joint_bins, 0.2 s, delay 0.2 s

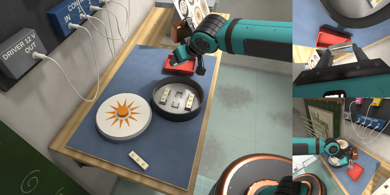R joints 35 -12 117 -17 41 28, 517 -370 99, 36 -48 -80, 81 59 1, 69. Camera 508 247 580, 17 -64 -75, -98 -18 -7

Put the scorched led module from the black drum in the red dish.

130 134 122 119 136 147 136
